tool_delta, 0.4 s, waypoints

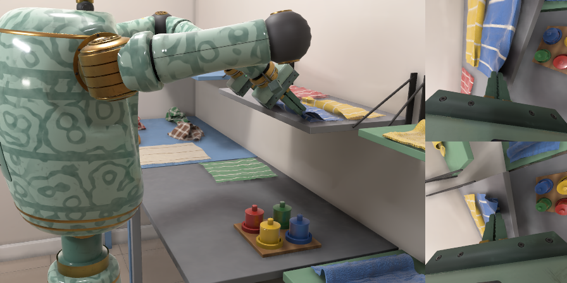R 222 239 1209, 70 66 25, -63 75 -21, 2. L 164 237 1369, 72 66 23, -62 75 -22, 2. Base. Camera 1408, 0 26 97, 100 -1 0

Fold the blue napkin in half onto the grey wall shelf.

R500506501498500500498 L500507502499500500499 B500500500
